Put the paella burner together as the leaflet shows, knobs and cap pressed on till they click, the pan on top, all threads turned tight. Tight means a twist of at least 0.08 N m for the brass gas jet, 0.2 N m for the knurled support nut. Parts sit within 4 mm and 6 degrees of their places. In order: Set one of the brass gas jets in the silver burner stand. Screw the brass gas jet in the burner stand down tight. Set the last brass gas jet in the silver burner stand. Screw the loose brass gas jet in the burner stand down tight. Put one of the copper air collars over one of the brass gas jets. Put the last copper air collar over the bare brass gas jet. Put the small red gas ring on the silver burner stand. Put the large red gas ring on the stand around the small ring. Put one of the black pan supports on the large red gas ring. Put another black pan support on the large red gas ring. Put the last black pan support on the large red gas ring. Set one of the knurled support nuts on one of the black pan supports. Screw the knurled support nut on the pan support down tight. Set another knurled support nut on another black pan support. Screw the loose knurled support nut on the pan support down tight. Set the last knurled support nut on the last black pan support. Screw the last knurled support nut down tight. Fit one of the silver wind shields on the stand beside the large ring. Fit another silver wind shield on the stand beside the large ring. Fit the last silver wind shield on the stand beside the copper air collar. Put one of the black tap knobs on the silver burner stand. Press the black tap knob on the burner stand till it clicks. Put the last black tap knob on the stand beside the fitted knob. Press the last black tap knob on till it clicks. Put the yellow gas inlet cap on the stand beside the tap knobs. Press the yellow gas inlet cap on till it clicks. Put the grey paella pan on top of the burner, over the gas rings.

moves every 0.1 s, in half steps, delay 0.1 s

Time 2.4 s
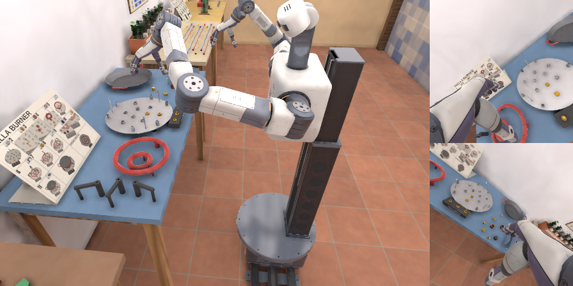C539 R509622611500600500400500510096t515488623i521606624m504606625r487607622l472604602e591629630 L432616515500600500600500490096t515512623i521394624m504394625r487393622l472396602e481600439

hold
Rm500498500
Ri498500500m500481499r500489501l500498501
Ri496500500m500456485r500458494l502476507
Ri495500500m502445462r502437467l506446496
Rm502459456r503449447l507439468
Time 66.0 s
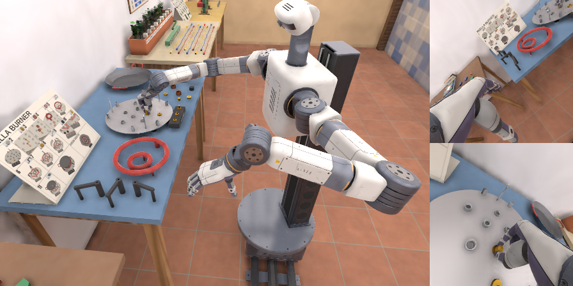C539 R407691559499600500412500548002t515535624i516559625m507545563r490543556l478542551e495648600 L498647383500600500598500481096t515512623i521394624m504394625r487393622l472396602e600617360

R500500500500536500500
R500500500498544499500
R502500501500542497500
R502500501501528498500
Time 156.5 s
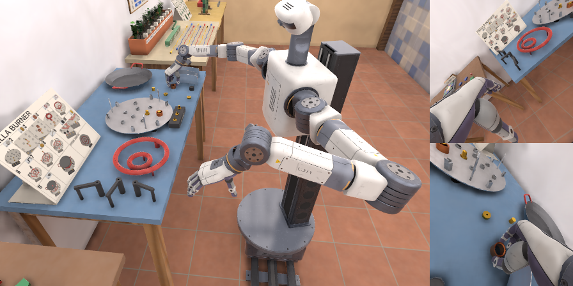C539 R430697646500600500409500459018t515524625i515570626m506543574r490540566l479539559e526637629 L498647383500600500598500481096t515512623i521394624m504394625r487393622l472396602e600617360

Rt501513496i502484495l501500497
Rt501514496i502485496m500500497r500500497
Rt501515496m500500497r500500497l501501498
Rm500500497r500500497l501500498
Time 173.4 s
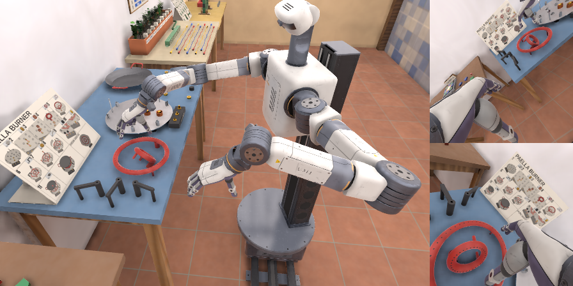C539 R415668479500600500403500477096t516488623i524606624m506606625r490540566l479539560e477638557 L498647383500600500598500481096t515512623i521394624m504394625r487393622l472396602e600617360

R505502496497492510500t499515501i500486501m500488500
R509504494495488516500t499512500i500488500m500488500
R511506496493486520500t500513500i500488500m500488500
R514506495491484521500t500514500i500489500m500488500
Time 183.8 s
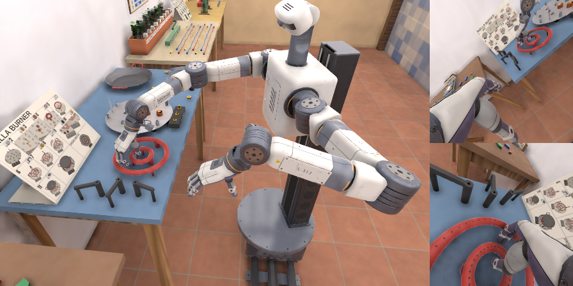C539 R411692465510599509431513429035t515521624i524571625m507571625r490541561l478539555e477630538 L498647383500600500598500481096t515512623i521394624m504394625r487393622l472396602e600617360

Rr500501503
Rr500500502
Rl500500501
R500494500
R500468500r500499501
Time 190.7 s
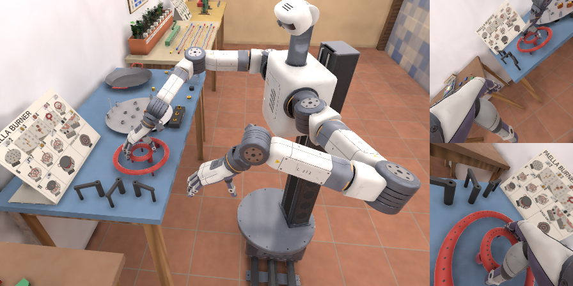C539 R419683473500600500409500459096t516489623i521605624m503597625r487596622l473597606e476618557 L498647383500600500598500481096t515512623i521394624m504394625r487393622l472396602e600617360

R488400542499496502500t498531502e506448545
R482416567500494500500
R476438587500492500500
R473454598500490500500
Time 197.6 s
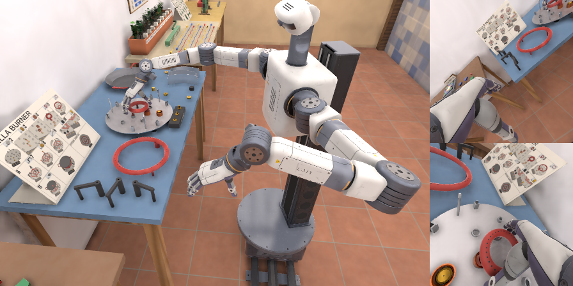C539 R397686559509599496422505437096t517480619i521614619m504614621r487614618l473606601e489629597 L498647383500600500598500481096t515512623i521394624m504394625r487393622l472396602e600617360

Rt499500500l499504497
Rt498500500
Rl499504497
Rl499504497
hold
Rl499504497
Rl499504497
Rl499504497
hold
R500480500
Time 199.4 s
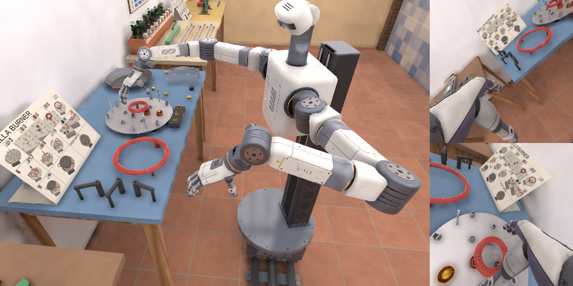C539 R397671559509599496422505437096t515480619i521613620m504614621r487614618l472609599e489623598 L498647383500600500598500481096t515512623i521394624m504394625r487393622l472396602e600617360

hold
Lr500502501
Li501500500m501500500r500525500l501510505
Li502500500m502500500r501555484l504540505
Li502500500r502559458l507562483
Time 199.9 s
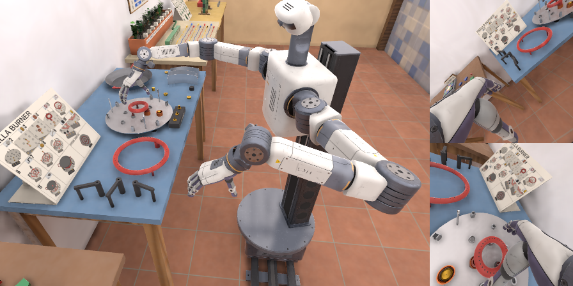C539 R397671559509599496422505437096t515480619i521613620m504614621r487614618l472609599e489623598 L498647383500600500598500481096t515512623i522395624m505394625r488422620l473410608e600617360

Lr502538446l506552457
Ll503524456
Lr501501484l500502475
Lr500500496l500499491
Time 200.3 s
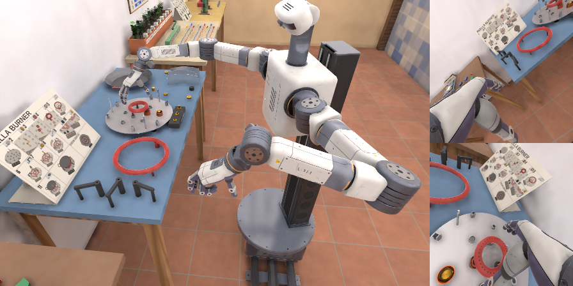C539 R397671559509599496422505437096t515480619i521613620m504614621r487614618l472609599e489623598 L498647383500600500598500481096t515512623i523394624m506394625r490460568l479462566e600617360

Lr500500499l500499497
Rt500501501i501499501m500499501r500498501
Rt500503502i502497502m501497501r500479502l500492504 Ll501500499
Rt500506503i502494503m502495503r501441488l503462507 Ll501500499
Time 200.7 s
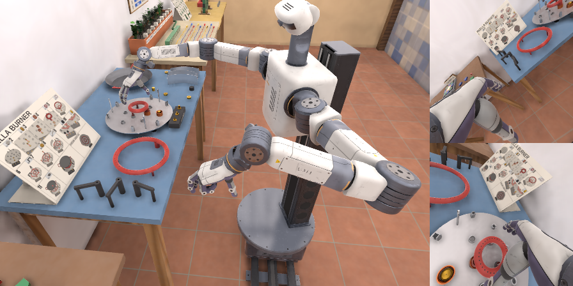C539 R397671559509599496422505437096t515481619i521612621m504613622r487612618l472609599e489623598 L498647383500600500598500481096t515512623i523394624m506394625r490460566l478461561e600617360

Rt500507503i502494503m502494503r502432458l506435486
Rr502454449l506443458
Rr501484466l502472457
Rl501495475
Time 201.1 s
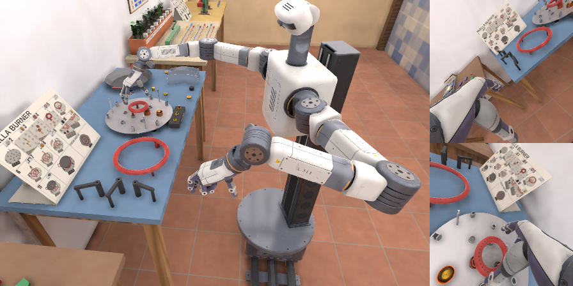C539 R397671559509599496422505437096t516488623i524606624m506607625r489541575l478539576e489623598 L498647383500600500598500481096t515512623i523394624m506394625r490460566l479461560e600617360

Rr501500498l500500491
Rr501500498l501500496
Rr501500498
Rr500500496l501500499
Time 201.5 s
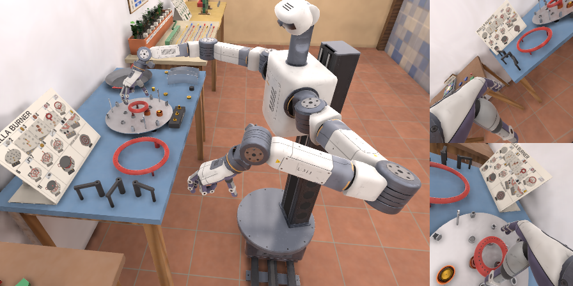C539 R397671559509599496422505437096t515488623i524606624m506607625r490540569l479539560e489623598 L498647383500600500598500481096t515512623i523394624m506394625r490460566l479461560e600617360

Rr500500498
Rr500500498
hold
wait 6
R507496480504490505500t500515501i500486501m500489500 L474506511503488500500t500491501i501513501m500509500
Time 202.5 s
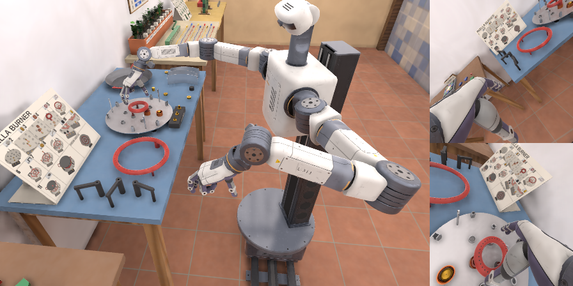C539 R397671559509599496422505437096t515488623i524606624m506607625r490540566l479539560e489623598 L498647383500600500598500481096t515512623i523394624m506394625r490460566l479461560e600617360

R516490457508480509500t500518502i500484502m500487501 L447514523506476499500t500488501i501515501m500512500
R522486439509472512500t500516501i500486500m500487500 L425522533508468499500t500487501i500513500m500512500
R524486433510468513500t500514500i500489500m500488500e498486496 L415524536508464499500t500488500i500511500m500512500
R525486431509466514500t500512500i500489500m500488500e495486494 L414522537509460502500t500487500i500512500m500512500
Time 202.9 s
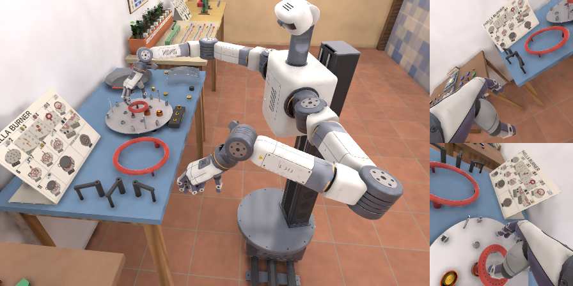C539 R401669549502600503434504425067t515508624i524588625m506591625r490540566l479539560e489621599 L485650389501600505600499501073t515498624i524412625m506408625r490460566l479461560e585621357

R528484431509466514500t500512500i500488500m500488500e498484493 L414522537509460502500t500488500i500512500m500512500
R529486432508466516500t500503500i500494500m500488500 L415522539509460502500t500488500i500506500m500512500
R526484432508466516500t500502500i500495500m500495500 L415522539508460503500t500491500i500505500m500505500e395526513
R525484431505466516500t500502500i500497500m500495500 L417522540508460503500t500497500m500505500
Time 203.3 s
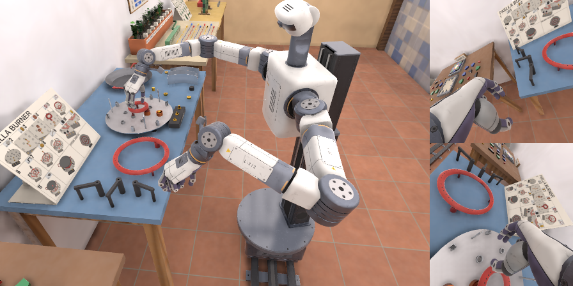C539 R406666535489599509454503411046t515516624i524577626m506577625r490540566l479539560e488619597 L468655397497599511596499529045t515483624i524423625m506422625r490460566l479461560e563627358

R526484432505466516500t500507499i500495499m500498499r500501499l500500499 L421522538508462506500t500498500m500503500
R528488433504466518500t500502500i500499500m501498500l500501500 L427524540508462506500t500491498i499505499m500507498r500500499l500500499
R526488432502466517500t500510498i500495499m500495499r500500499l500500499 L430522542508460506500t500499500i500501500m500501500r500500499
R528496433502466517500t500498500i500501500m500500501r500500501l500500501 L436524544506460505500r501500500
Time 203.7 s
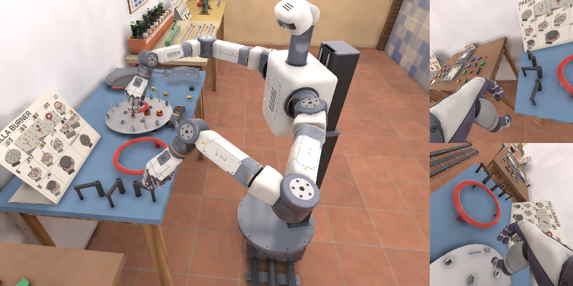C539 R410663521475596508476502403037t515522624i524573625m506574625r490540566l479539559e487619594 L452659406490598515584500554035t515477624i523428625m506427624r490460566l479461559e544632364

R528502433499466517500 L440524545506460505500r500500501
R528516433499468517500 L445524546507462508500
R527530435499468517500e492520484 L448524548507462508500e427514550
R521558446499474514500r500500499e494528485 L454524548505460506500
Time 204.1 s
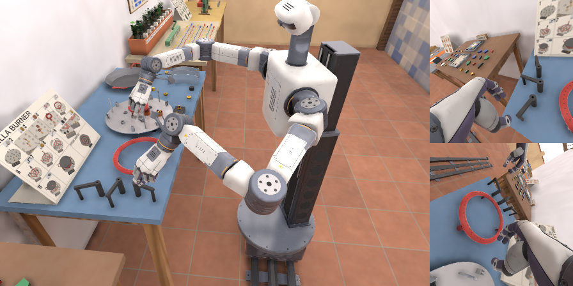C539 R415665506462592501499501400040t515519624i524574625m506575626r490540567l479539560e485622591 L440664416482597516567500575040t515481624i524426625m506425625r490460566l479461559e529636374

R515580464497480510500l500500499e496540489 L458522548504460508500
R508578483 L463522552504460508500
R502556494 L466524555504460508500
R500528500 L469522554504460508500
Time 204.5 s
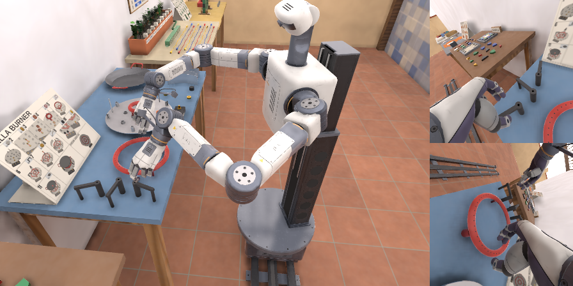C539 R417679501458591497508500400040t515519624i524574625m506575626r490540566l479539559e484629589 L432669426473595513543500590040t515481624i524426625m506425625r490460566l479461559e516640386

L472524554503462510500
L473524555503462510500
R500500500 L472524557503460510500
L472522557500460510500e456508584
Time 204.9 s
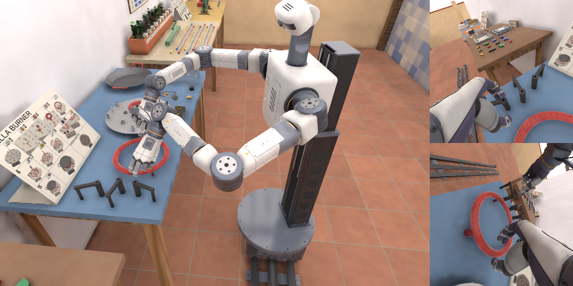C539 R417681501458591497508500400040t515519624i524574625m506575626r490540566l479539559e484629589 L426674438463593505513499599040t515481624i524426625m506425625r490460566l479461559e506644402

L474524553500462510500
L479530544500470507500
L483534532501478506500
L491524516500488503500
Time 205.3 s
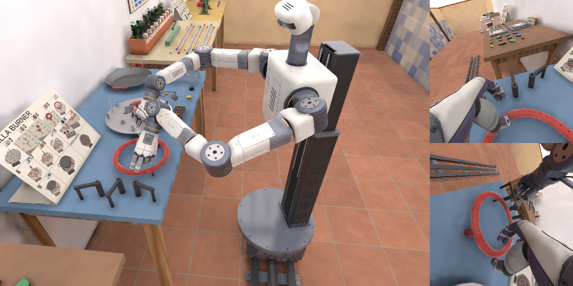C539 R417681501458591497508500400040t515519624i524574625m506575626r490540566l479539559e484629589 L422679446458591498494500600040t515481624i524426625m506425625r490460566l479461559e500646417

hold
hold
hold
hold
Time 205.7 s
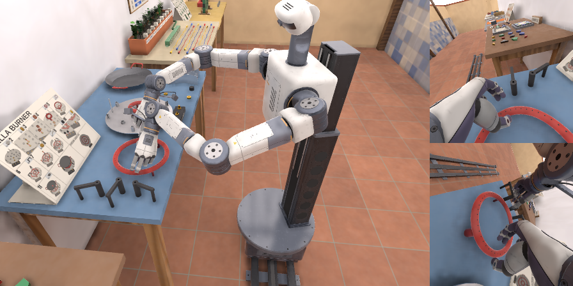C539 R417681501458591496508500400040t515519624i524574625m506575626r490540566l479539559e484629589 L421680446458591497492500600040t515481624i524426625m506425625r490460566l479461559e500647418

R500516500 L499518502
R500532500 L499534502
R500544500 L502546501498498499500
R500544500 L500544500
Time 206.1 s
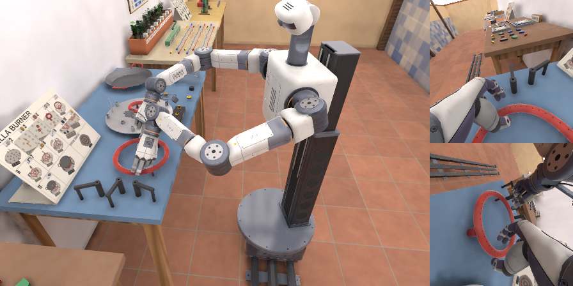C539 R417687501458591497508500400040t515519624i524574625m506575626r490540566l479539559e484632589 L421687447458591496492500600040t515481624i524426625m506425625r490460566l479461559e501649419

R500536500 L500536500
R502526501 L501526498
R500514500 L502514501
hold
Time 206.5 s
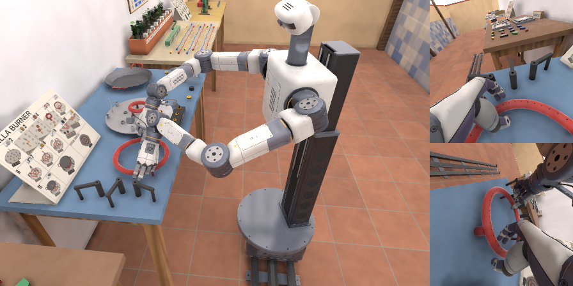C539 R417692501458591496508500400040t515519624i524574625m506575626r490540566l479539559e485635588 L421692447458591496492500600040t515481624i524426625m506425625r490460566l479461559e501652420

R500500500
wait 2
Rt500504501i500496501m500494500 Lt500494500i500505500m500505500
hold
Rt500504500i500495500m500494499 Li500505500m500505500
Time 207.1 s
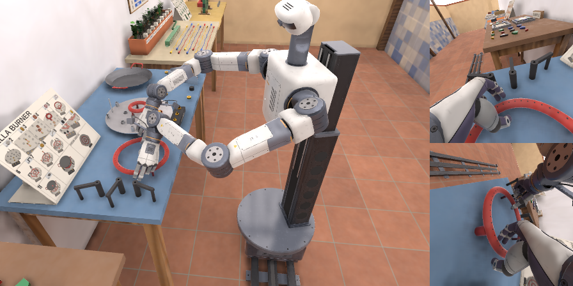C539 R417692501458591496508500400036t515521624i524572626m506572626r490540566l479539559e485635588 L421692447458591496492500600035t515478624i524429625m506428625r490460566l479461559e501652420

Rt500505500i500493500m500494500 Lt500495500i500505500m500505500
Rt500505500i500494500m500495500 Lt500496500i500505500m500505500
Rt499505500i500494500m500495500 Lt500496500i500505500m501505500
Rt499505500i500493500m500495500 Lt500496500i500505500m501505500
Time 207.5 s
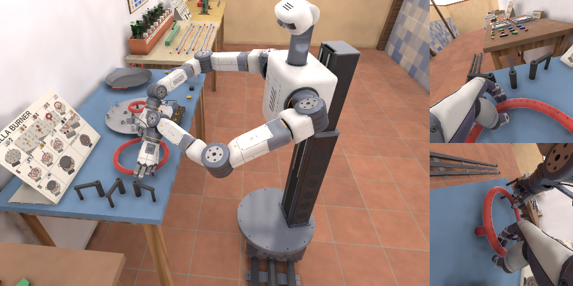C539 R417692501458591496508500400024t516527625i524565626m506565626r490540566l479539559e485635588 L421692447458591496492500600023t515472624i524435625m506434625r490460566l479461559e501652420

Rt500505500i500494500m500499500 Lt500496500i500505500m500505500
Rt500505500i500499500 Lt500496500i500506500m500505500
Rt501507498i499496498m500496498 Lt500500499i500501500m500505500
Rt502517494i498490496m500490496r500500498l500500498 Lt500494499i499504499m500502499
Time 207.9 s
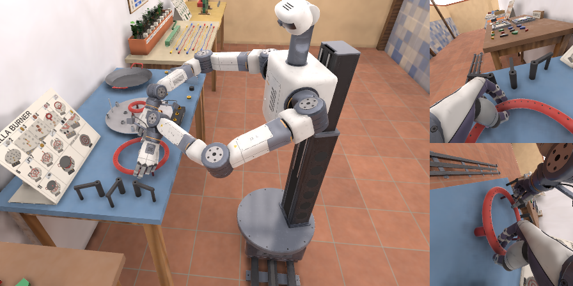C539 R417692502458591497508500400018t515530625i524562626m506564626r490540566l479539559e485635588 L421692447458591496491500600017t515471625i524439626m507440626r490460566l479461559e501652420

Rt503526490i497485494m499486494r500500497l501500497 Lt501483495i498508497m499506497r500500498l500500499
Rt503528489i498485494m499486494 Lt503473490i498513495m499511494r500500497l500500497
Ri498485495r500500497l501501497 Lt503470488i498515494m499513493l501500497
Rr500500497 Lr500500497
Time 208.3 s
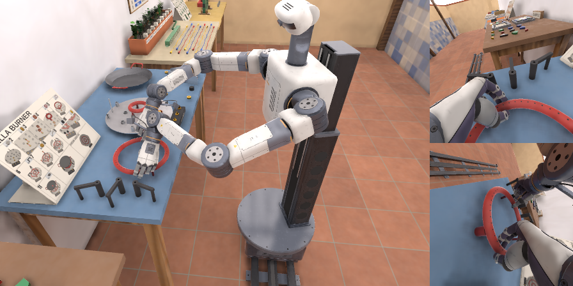C539 R417692501458591496508500400015t515531624i524561625m506561625r491540562l479539556e485635588 L421692447458591496492500600013t515468624i524440625m506441625r490460564l479461557e501652420

Rl500500498 Lr500500497l501499498
Rr500500497l500500498 Ll501500498
Lr500500497l500500498
Rr499501497l500501498 Ll500500498
R500496500 L498496499500502500500
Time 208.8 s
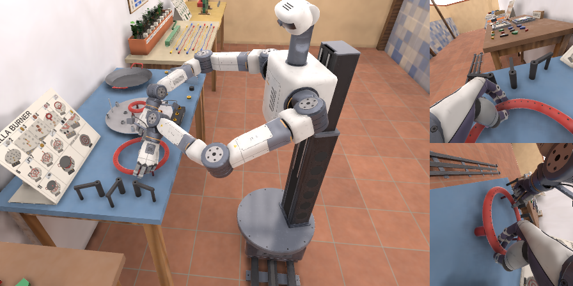C539 R417692501458591496508500400015t515531624i524560626m506561625r491540559l479540553e485635588 L421692447458591496491500600013t515468624i525440625m506441625r490460560l479460554e501652420

R501476498500502500500 L495476496500504500500r500499497l500499498e496482489
R501452496500506500500i497485494r500501499l500501499e498468503 L489452494500506500500e492470487
R500436493500514500500e496454502 L476436489500514500500e491462486
R501434488502520501500 L464434488500520500500e494464488
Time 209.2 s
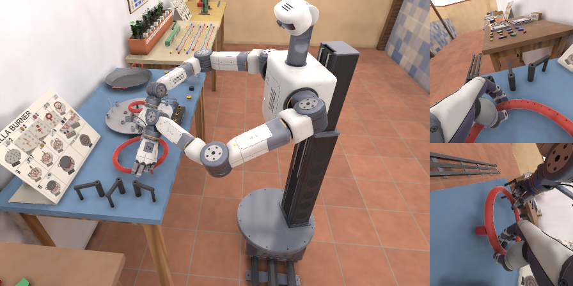C539 R417686501458591498505500400015t515531624i524561626m506561625r490541557l478541552e484630589 L420686446458591497495500600013t515468624i525441625m506441625r490459557l479459552e500647418

R502442487500524500500r500501499 L458442486500524500500r500499499l500499499e492460487
R501448486500524500500 L455448486502524501500
R499454484500524500500 L455452486502524501500
R501452483500524500500 L455450486499524502500t504471488i496515494m500512494r499498499
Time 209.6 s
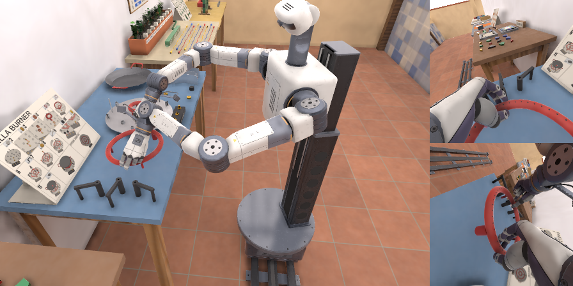C539 R417675498458591504489500401015t515531624i524560626m506561625r490542556l478542551e483622587 L411675444459591505511500599013t515468624i525441625m506441625r490459556l478458551e499640416

R502452481500524500500 L457450487499524502500
R502452481500524500500 L457452490499524502500
R502454481502524501500 L459454491500522500500
R501458483502522501500 L463458492500520500500
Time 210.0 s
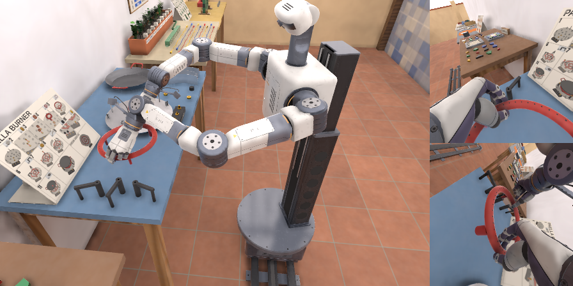C539 R417666495460591512472500404015t515531624i524560626m506561625r490542556l478542551e482616583 L402666442460591511528501596013t515468624i524440625m507441625r490457556l478458551e497634417

R501466486500516500500 L472466494502516501500
R500476490500512500500 L481476495500512503500
hold
R500494500 L497494500
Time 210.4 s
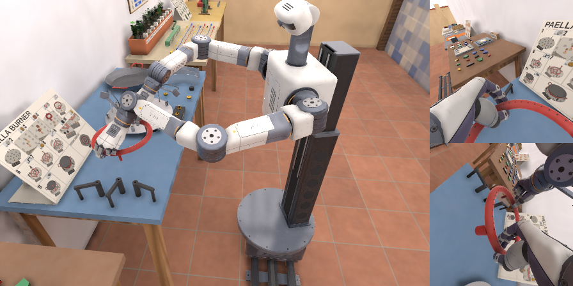C539 R417660492461591516462500408015t515531624i524560626m506561625r490542556l478542551e481613580 L396660441461591516538500593013t515469624i524441625m507441625r490457556l478458551e497631418

L500496500500500500500
hold
hold
L503498500 B500500497
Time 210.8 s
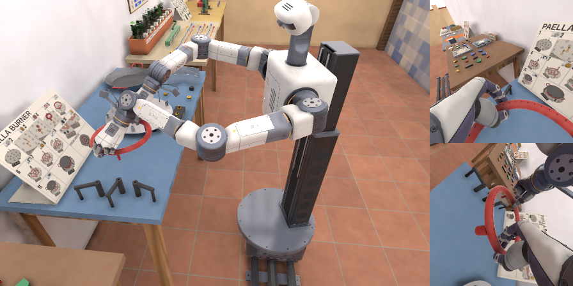C539 R416660492461591516462500407015t515531624i524560626m506561625r490542556l478542551e481613580 L396660441461591516538500593013t515469624i524441625m507441625r490457556l478458551e497631418

Rt502528489m500488495r500501500 B500500489
B500500477
B500500465
R502498504 B500500454
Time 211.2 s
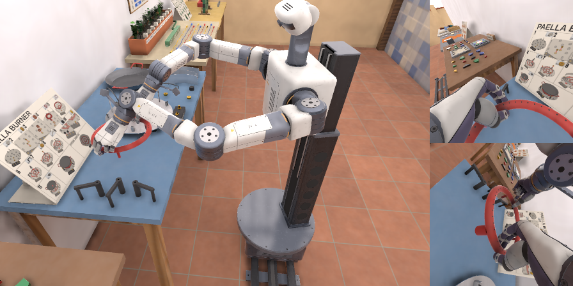C539 R416660502462591519456500410015t515531624i524561626m506561625r490543556l478542551e486613586 L393660453462591518543500590013t515468624i524441625m507441625r490457556l478458551e492631423

B500500445
B500500436
B500500429
B500500423
